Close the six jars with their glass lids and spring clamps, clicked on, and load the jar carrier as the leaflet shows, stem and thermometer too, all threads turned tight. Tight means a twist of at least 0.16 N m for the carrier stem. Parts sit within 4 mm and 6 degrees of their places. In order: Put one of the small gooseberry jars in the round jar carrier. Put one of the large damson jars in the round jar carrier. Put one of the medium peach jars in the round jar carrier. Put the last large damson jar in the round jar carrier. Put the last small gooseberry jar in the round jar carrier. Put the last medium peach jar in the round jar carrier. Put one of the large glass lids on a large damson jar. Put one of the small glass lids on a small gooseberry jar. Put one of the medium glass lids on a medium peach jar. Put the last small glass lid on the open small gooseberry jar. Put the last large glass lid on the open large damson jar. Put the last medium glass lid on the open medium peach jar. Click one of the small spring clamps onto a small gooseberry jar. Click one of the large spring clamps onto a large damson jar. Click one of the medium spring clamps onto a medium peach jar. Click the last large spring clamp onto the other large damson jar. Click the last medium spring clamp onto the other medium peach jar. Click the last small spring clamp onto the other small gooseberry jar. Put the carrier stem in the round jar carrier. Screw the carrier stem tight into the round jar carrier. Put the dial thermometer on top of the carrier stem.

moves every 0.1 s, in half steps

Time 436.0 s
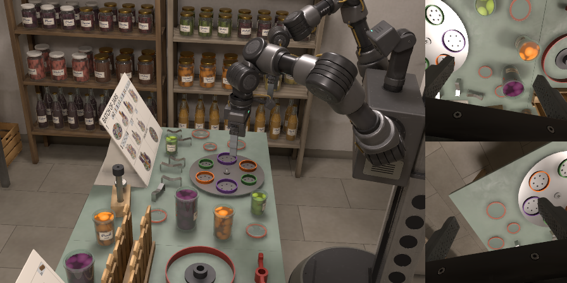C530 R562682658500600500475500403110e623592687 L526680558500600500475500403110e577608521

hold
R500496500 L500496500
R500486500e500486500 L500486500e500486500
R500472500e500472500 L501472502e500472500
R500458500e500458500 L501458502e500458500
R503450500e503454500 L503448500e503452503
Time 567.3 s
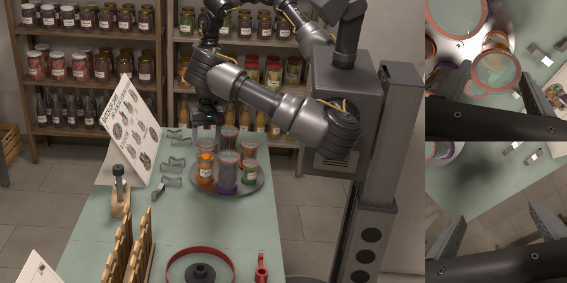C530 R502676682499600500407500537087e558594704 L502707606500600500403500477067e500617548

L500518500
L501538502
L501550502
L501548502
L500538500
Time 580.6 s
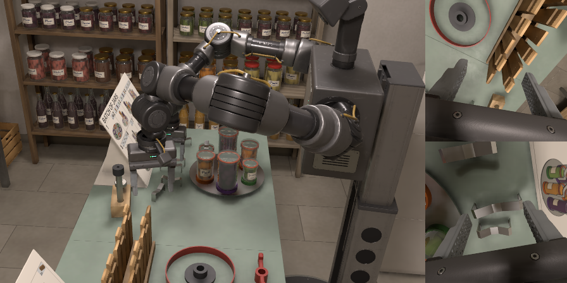C530 R470733620501600500400501510072e510630654 L470676489500600500403500477077e517595451

R502532511e499528511
R502546511500498503500e502548514
R501548507
R501544504
R500530500
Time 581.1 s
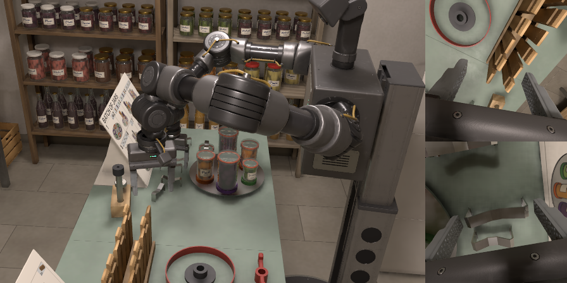C530 R470744622500600500400500509099e510639655 L470676490500600500403500477077e517595451

R500514500
hold
hold
R500500500
hold
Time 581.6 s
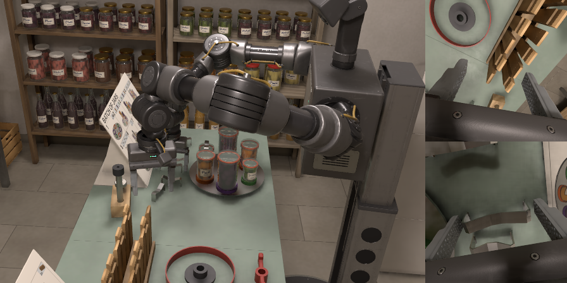C530 R470745622499600500400499509099e510641655 L470676490500600500403500477077e517595451

R502500499500500500460
R502500499500500500460
R500500500500500500460
R500500500500500500460
R501500502500500500490
R501500502500500500490
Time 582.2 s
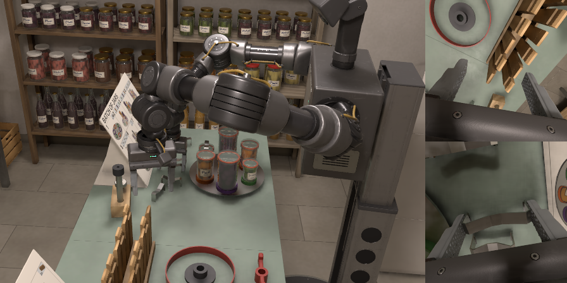C530 R470745622499600500400499509082e510641655 L470676489500600500403500477077e517595451

R503486500500504500490
R509464495502508499500
R519430489500516500500
R531400481500526500500
R543380476500536500500
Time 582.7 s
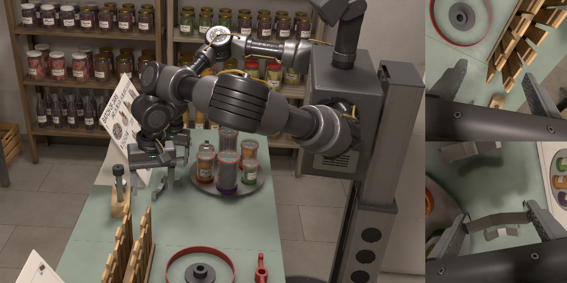C530 R474733620499600500402499519082e511632659 L470676489500600500403500477077e517595451

R553378473500542497500
R566392464500554497500
R584416454500572497500e513440502
R602440444500586497500e509444489
R614456439500594497500e504460480
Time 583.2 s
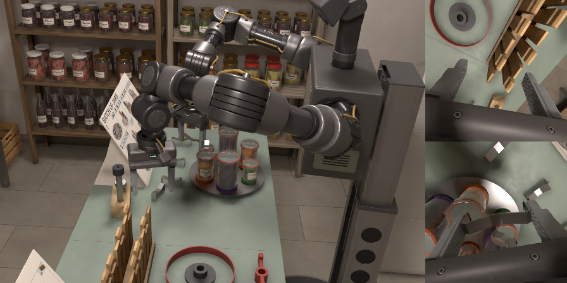C530 R492709610499600500425499566082e515616661 L470676490500600500403500477077e517595451

R619466436500596497500e498478470
R617472436502596499500e493482458
R603484442500588500500e494472447
R583502455499570498500e496478443
R558510469500546497500
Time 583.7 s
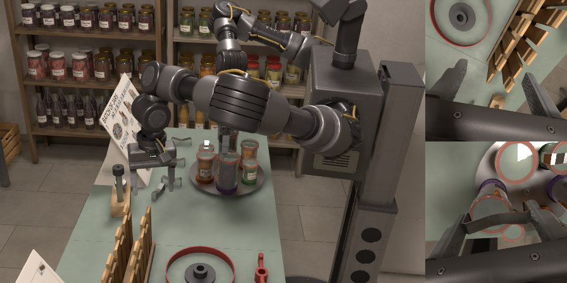C530 R518704596499600500491500600082e514609651 L470676489500600500403500477077e517595451

R531510484500524497500
R512506495499510498500
hold
hold
hold
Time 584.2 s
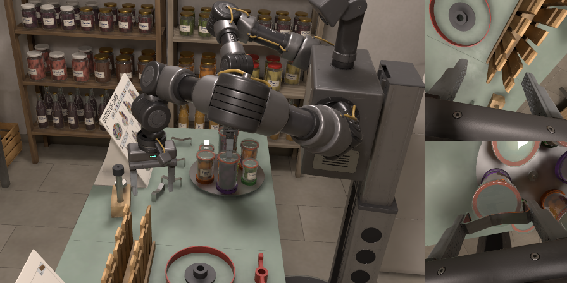C530 R522705594500600500503500600082e513610648 L470676490500600500403500477077e517595451

hold
R501514502
R501528502
R501534502
R500530503
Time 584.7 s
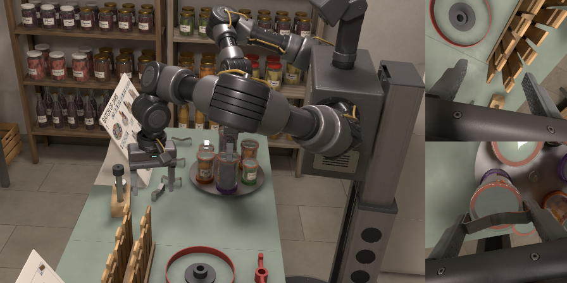C530 R522710594501600500502500600082e512614648 L470676489500600500403500477077e517595451

R500526500
R500524500
R500524500
R501524502
hold
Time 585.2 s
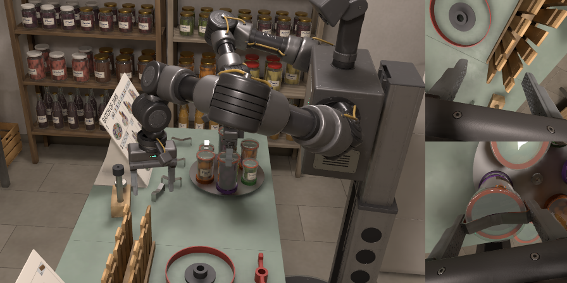C530 R522714594500600500503500600082e511618647 L471676489500600500403500477077e517595451

R501520502
hold
hold
hold
R501512502
R501504502
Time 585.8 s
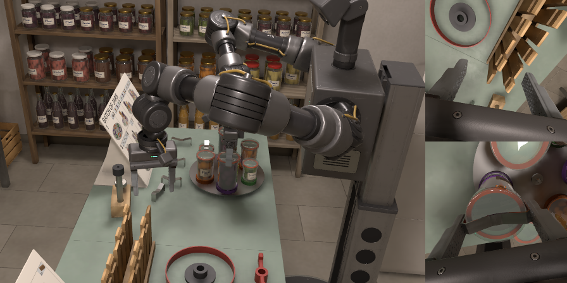C530 R522714594500600500503500600082e511618647 L471676489500600500403500476077e517595451

R501496502
R501490502
hold
R502490499
hold
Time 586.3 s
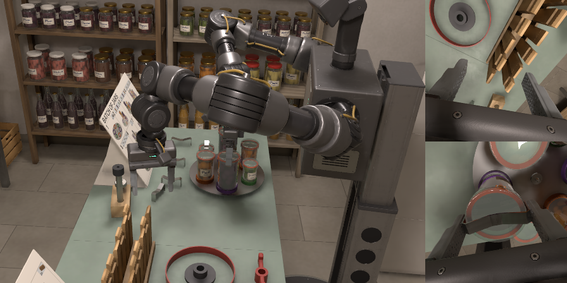C530 R522714594501600500503500600082e511618648 L470676490500600500403500477077e517595451

hold
hold
hold
R500500500
R502504499
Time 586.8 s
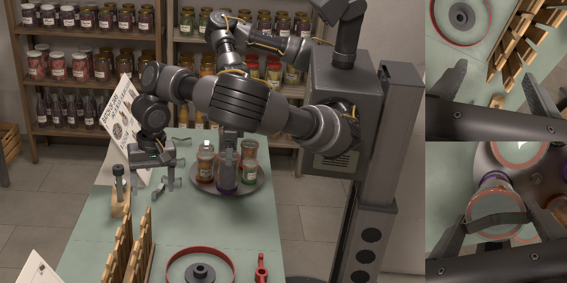C530 R522714594500600500503500600082e511618647 L470676490500600500403500477077e517595451

R502504499
hold
R500500500500500500500
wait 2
R500500500500500500510
hold
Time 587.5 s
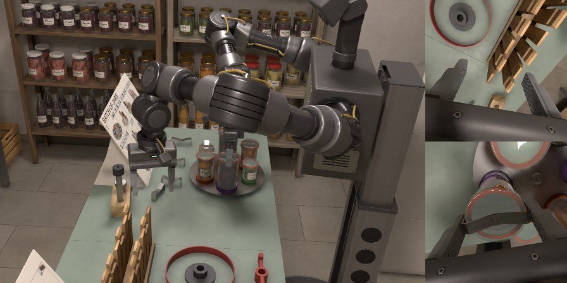C530 R522714594500600500503500600090e511618647 L470676489500600500403500477077e517595451

hold
hold
R500486500
R500464500
R491446502500492500500
R477442501500480500500
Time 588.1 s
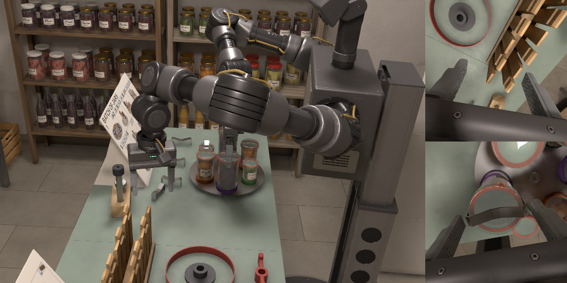C530 R521708594500600500501500600092e512613648 L470676489500600500403500477077e517595451

R456458504500462500500e515462514
R433482505500442500500e508480512
R412514508500426500500e498508507
R397544510500416500500e489530496
R393568508500410500500e484544485
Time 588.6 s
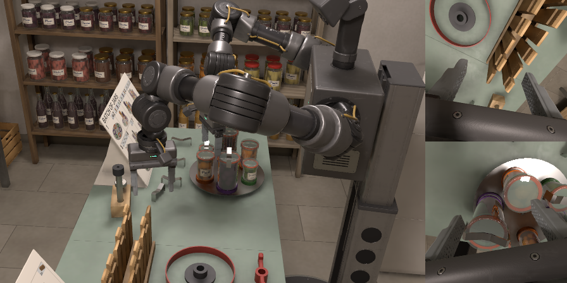C530 R504706595500600500452500587092e513611650 L470676489500600500403500476077e517595451

R393582508498410501500e482550473
R399588508498414501500e483554468
R402588508498416501500e483554456
R413580506500424503500
R429564506500440503500
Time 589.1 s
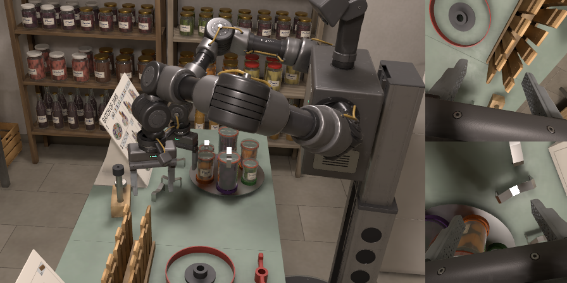C530 R479727597501600500405501532092e509624640 L470676489500600500403500476077e517595451

R453544504500460503500e493542477
R476524502500478503500e496532495
hold
R498502501
R500500500500500500500
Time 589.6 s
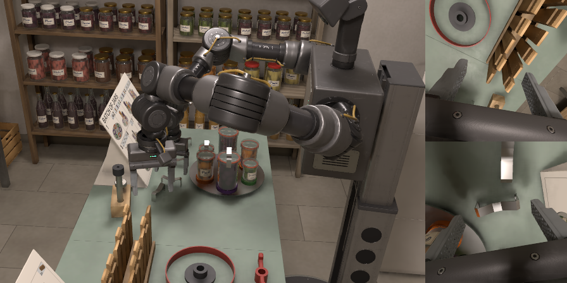C530 R472733598500600500401500513092e508630637 L470676490500600500403500477077e517595451

hold
hold
R502518506500502500497
R504536510
R502548511500502500500
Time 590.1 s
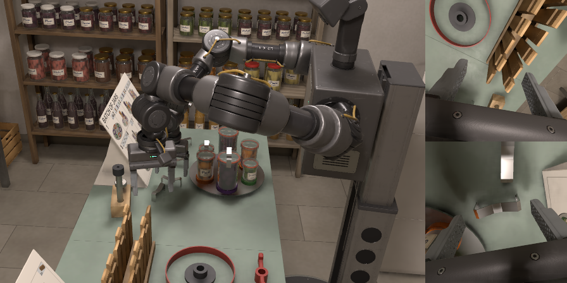C530 R473736599500600500401500514089e508633637 L470676489500600500403500477077e517595451

R498550507
R500544503
R501532502e497532500
R502516499e498522501
R500504500
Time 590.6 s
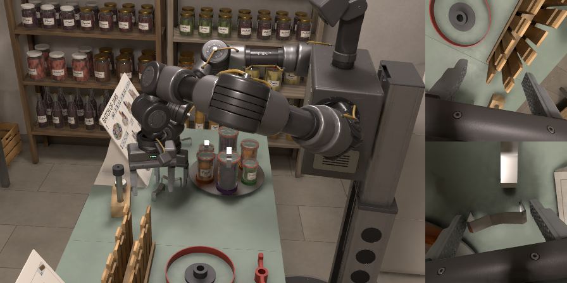C530 R473746600500600500401500515089e507641637 L470676489500600500403500477077e517595451

hold
hold
hold
R500500500500500500460
R501500502500500500460
R501500502500500500460
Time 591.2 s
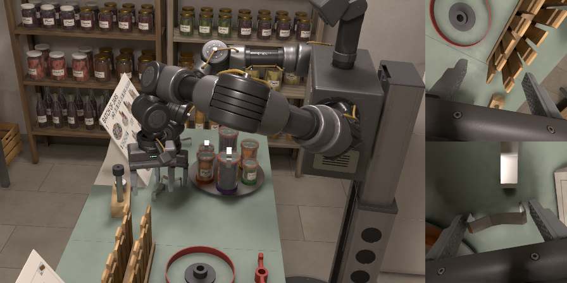C530 R473746600500600500401500515080e507641637 L470676489500600500403500476077e517595451

R500500500500500500460
R500500500500500500460
R502500499500500500490
R503496500500502500490
R507476502500510500490
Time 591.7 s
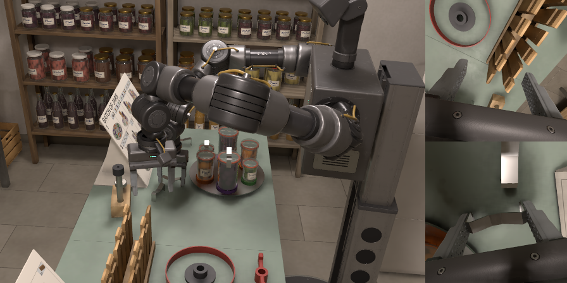C530 R473745600500600500401500516072e507641637 L470676489500600500403500477077e517595451

R514452504500520500500
R529420506500540500500
R545396509500560500500
R556384513500576500500
R561386513502582499500
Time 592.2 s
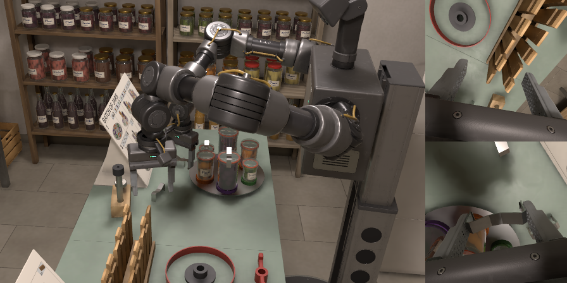C530 R482722602499600500419499558072e509628648 L470676489500600500403500477077e517595451

R564406513500588497500e518440542
R564434513500590497500e519444534
R567462513500592497500e515464529
R564480513499588498500e512484529
R554498511500574500500e507490518
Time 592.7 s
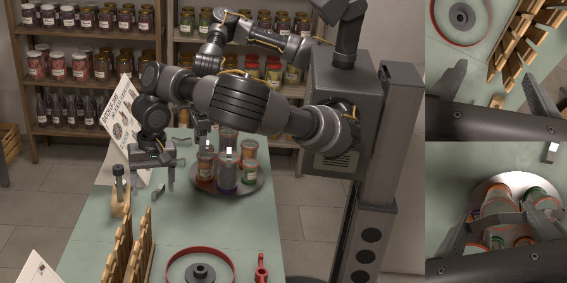C530 R498710605499600500481500598072e513617658 L470676489500600500403500477077e517595451

R540510510502556499500e504492507
R524512506500534497500e501496502
R511508501499516498500
hold
hold
hold
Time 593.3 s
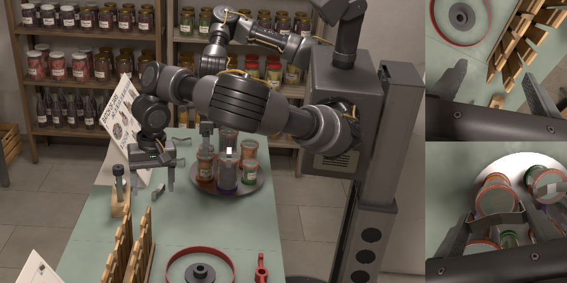C530 R502712606500600500502500600072e514616659 L470676489500600500403500477077e517595451

R503516503
R503530503
R501534504
R500528503
R500524500
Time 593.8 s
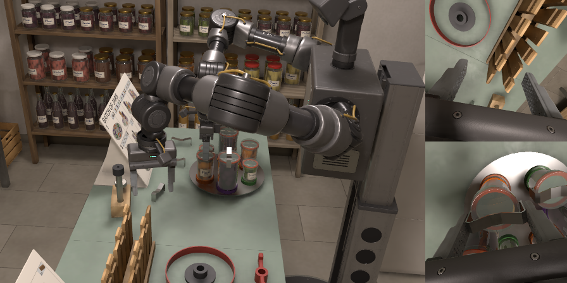C530 R503717606500600500502500600072e513620660 L470676489500600500403500477077e517595451

R501528502
R500536503
R498532501
R497518500
R500518500
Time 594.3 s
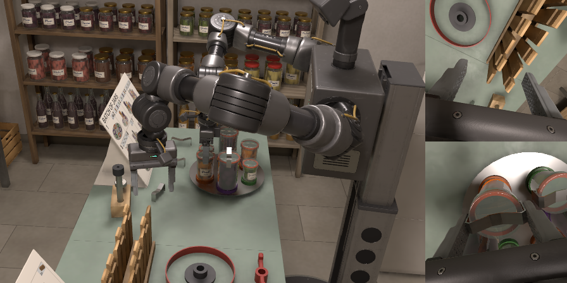C530 R503721606500600501502499600072e512623659 L471676489500600500403500477077e517595451

hold
hold
R503518500
hold
R503508500
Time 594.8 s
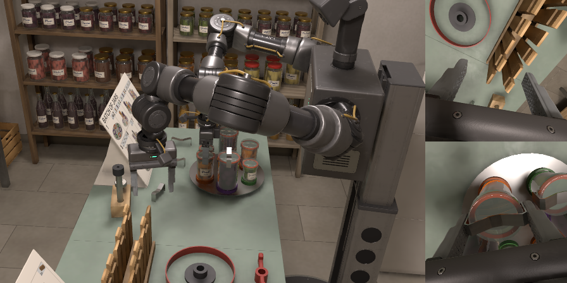C530 R502722606499600501502499600073e512624659 L471676489500600500403500476077e517595451

R503500500
R503494500
R502488499
R502484499
hold
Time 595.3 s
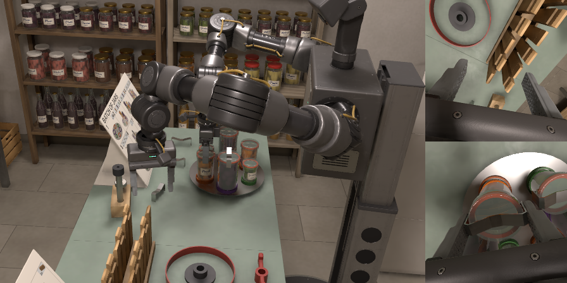C530 R503721606500600500502500600073e512623659 L470676490500600500403500476077e517595451

hold
hold
hold
R499502498
R499506498
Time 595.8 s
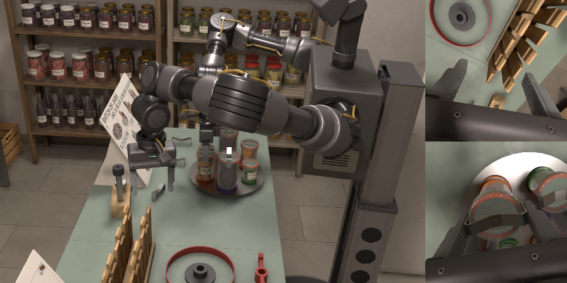C530 R502720606500600500502500600073e512623659 L470676490500600500403500477077e517595451

R499506498
hold
hold
R501494502
hold
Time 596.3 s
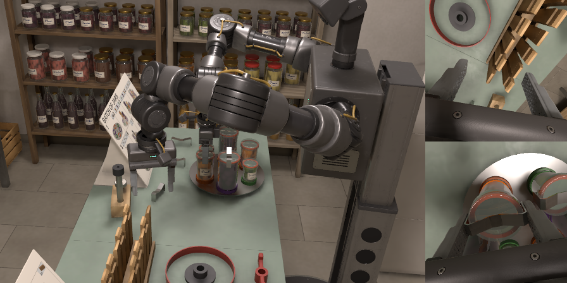C530 R502721606500600500502500600073e512624659 L470676489500600500403500477077e517595451

R503498500500502500510
R502500499500502500509
hold
hold
R501488502
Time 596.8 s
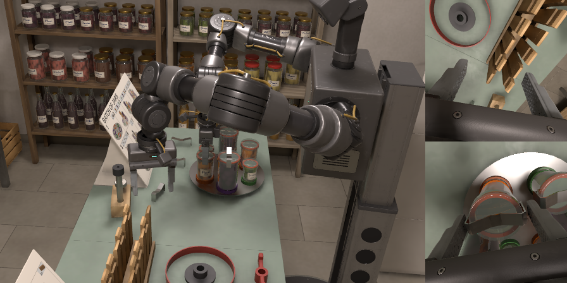C530 R502721606500600500503500600082e512624659 L470676489500600500403500477077e517595451

R500466503
R497448508500504500500
R493440519500512500500
R485452544500528500500
R474476570500546500500e526484557
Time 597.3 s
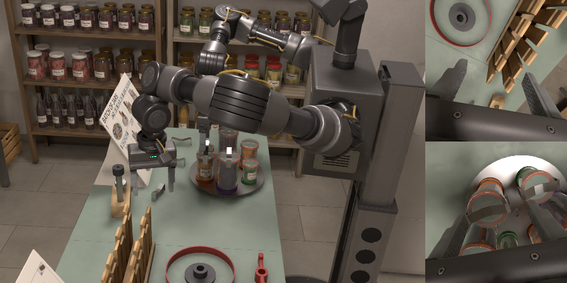C530 R500709612500600500516500599082e515616664 L470676489500600500403500476077e517595451

R465504597500560500500e529504570
R458528613500572500500e531522579
R457544622500576500500
R456550623500578500500
R456552620500576500500
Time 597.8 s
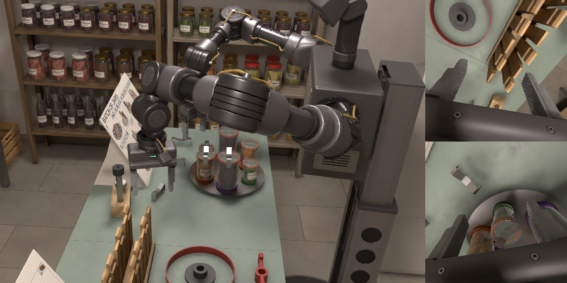C530 R490718641500600500571500570082e523622683 L470676490500600500403500477077e517595451

R456554620501578502500
R456554617501576502500
R456554615501574502500
R461546602500566500500
R471536580500552500500e506526510
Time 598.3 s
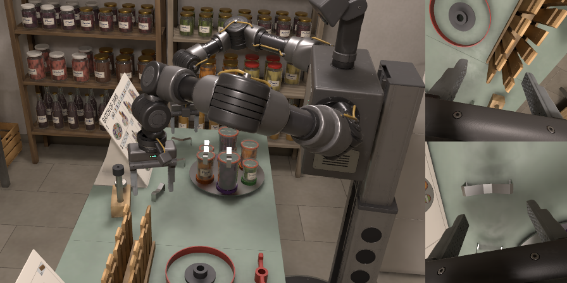C530 R479730669501600499599500515082e528634692 L470676490500600500403500476077e517595451

R479524552501534502500
R488512526501518502500
R495502510
hold
R500500500
hold
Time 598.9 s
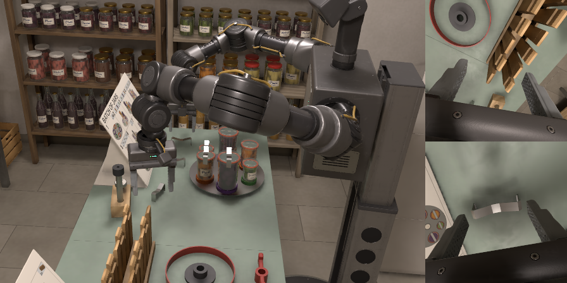C530 R477733674500600500600500503082e529636693 L470676489500600500403500477077e517595451

hold
R499516493500502500517
R498534486
R498550486
R498550491501500502500
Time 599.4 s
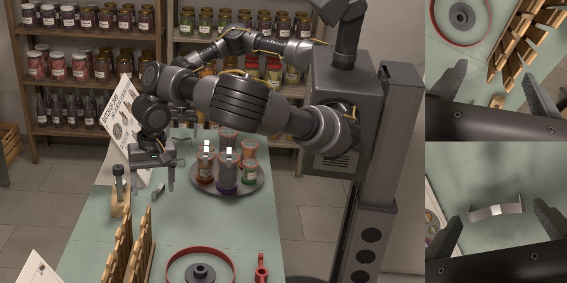C530 R477740672500600500600500502099e527640691 L470676489500600500403500477077e517595451

R500544497
R499532498
R500516500
hold
hold
R500500500500500500460
